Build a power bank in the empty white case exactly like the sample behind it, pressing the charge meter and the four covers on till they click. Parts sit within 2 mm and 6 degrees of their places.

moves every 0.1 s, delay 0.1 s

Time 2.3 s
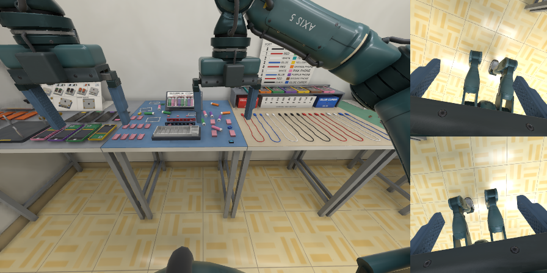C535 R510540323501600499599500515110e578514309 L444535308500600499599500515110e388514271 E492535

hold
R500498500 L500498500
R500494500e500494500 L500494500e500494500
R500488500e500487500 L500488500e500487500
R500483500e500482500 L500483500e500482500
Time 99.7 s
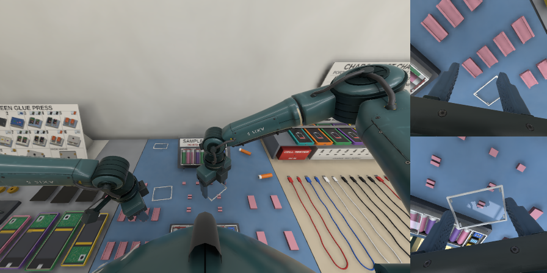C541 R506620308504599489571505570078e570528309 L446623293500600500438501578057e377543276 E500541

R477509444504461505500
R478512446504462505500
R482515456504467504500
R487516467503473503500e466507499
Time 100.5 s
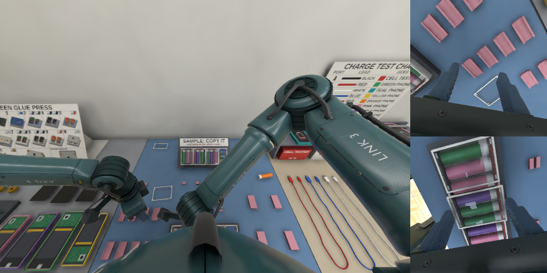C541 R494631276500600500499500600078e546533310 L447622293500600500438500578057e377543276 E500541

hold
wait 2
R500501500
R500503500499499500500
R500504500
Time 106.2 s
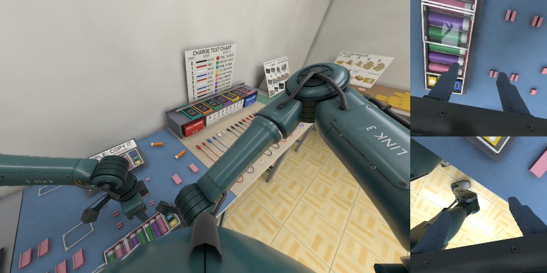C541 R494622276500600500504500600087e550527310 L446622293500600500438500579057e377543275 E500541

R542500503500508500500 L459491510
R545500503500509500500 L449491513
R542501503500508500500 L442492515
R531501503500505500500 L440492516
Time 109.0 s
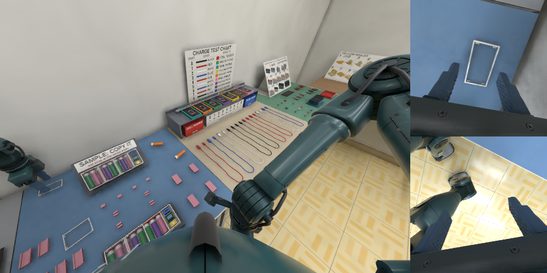C541 R521623279500600500521500598087e576524307 L332636323500600500438500578057e373550267 E500541

R500500500 L499514501
L500512501
L499507500
hold
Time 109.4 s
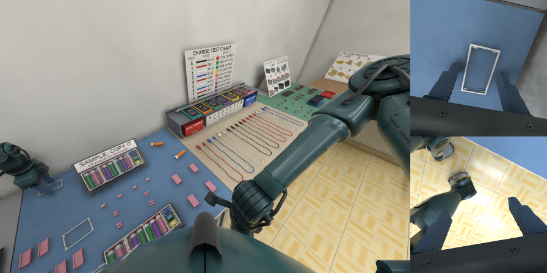C541 R521623278500600500521500598087e576524307 L332641323499600500439500579057e375554270 E500541

L500501500
L500500500500500500481
L500500500
hold
hold
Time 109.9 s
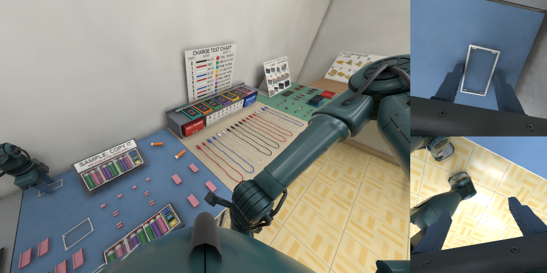C541 R521623278500600500521500598087e576524307 L332641323499600500439499579042e375554270 E500541

hold
hold
L500490499
L502477499
L507466498500502500500
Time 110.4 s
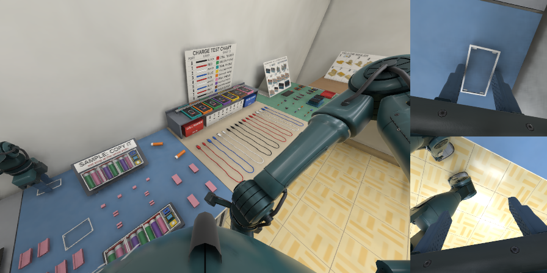C541 R522623278500600500521500598087e576524307 L332638322499600500439500579041e375553269 E500541

L515460497500505499500
L527459493499509499500
L538462491499514500500
L543470490500515500500
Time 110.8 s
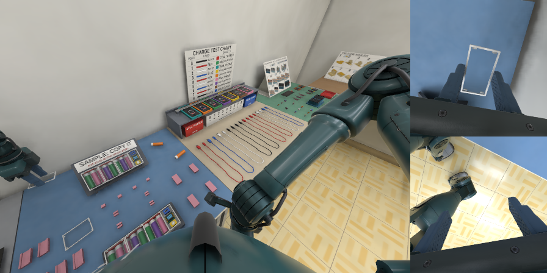C541 R522623278500600500521500598087e576524307 L341621321500600500447500585041e368543257 E500541

L544479490500515500500
L544486490499514499500
L543490490499514499500
L544493490500514499500
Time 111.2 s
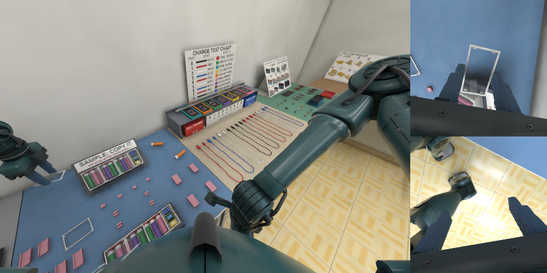C541 R521623278500600500521500598087e576524307 L360612316499600500467500595041e365541244 E500541

L547496490500514500500
L552498489499516500500
L559500487499518499500
L562501486499519499500
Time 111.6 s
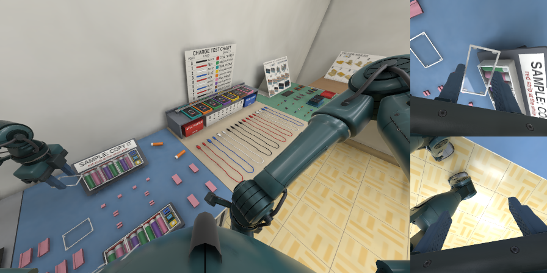C541 R521623278500600500521500598087e576524307 L381610312499600500491500600041e365541240 E500541

L564503486499520499500
Re500499500 L565506486500520500500e503495522
L565509486500519500500
L563509486500519499500
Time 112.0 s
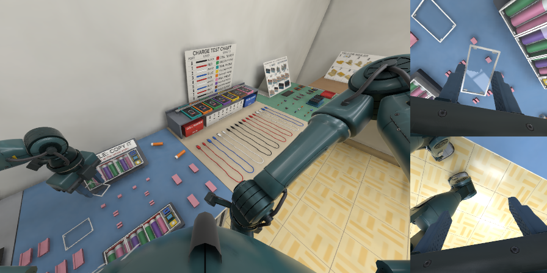C541 R522623278500600500521500598087e576524307 L410612305499600501520500598041e365540245 E500541

L564512485499519499500
L564513486500519500500e520497554
L564515486500520500500e529500560
L562517486499520499500e536506560
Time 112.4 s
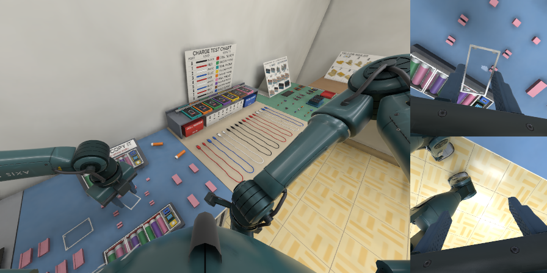C541 R521623278500600500521500598087e576524307 L438617299499600501548500588041e372539266 E500541

L561519486499520499500e544511557
L555519489500519499500e548513550
L546519491500517500500
L530518494500511500500
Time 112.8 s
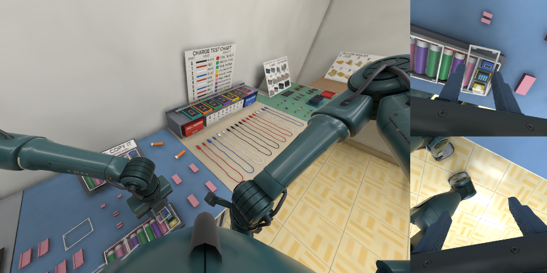C541 R521623278500600500521500598087e576524307 L463625293499600500572501570041e390543291 E500541

L515516497
L505510499500501499500
L501503500
hold
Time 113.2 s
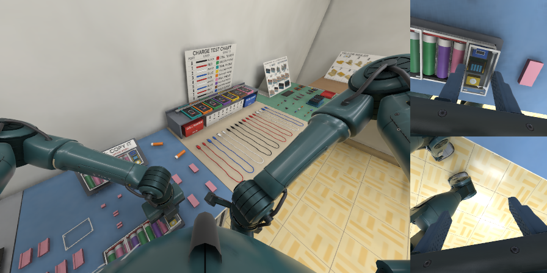C541 R522623278500600500521500598087e576524307 L469631292500600500576500565041e399548298 E500541

L500500500
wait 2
L500501500
L498503500
L497504499
L497504499501500499500
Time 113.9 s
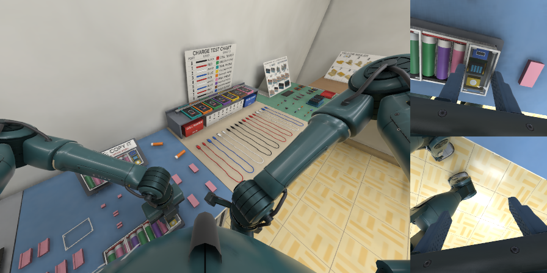C541 R521623278500600500521500598087e576524307 L468632292500600500576500565041e399548297 E500541

L498504499
L499504500500500500500
L500504500
L500503500
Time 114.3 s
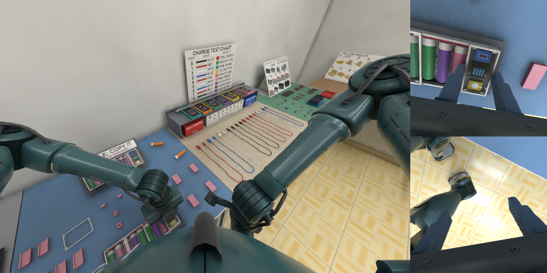C541 R521623278500600500521500598087e576524307 L468633292501600500576499565041e398549297 E500541

hold
hold
L500500500
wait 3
L500500500500500500509
hold
hold
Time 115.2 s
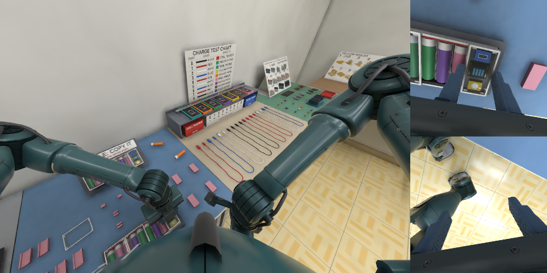C541 R521623278500600500521500598087e576524307 L468633292500600500576499565041e398549297 E500541

hold
L500499500
L498493500
L492487499500499500540
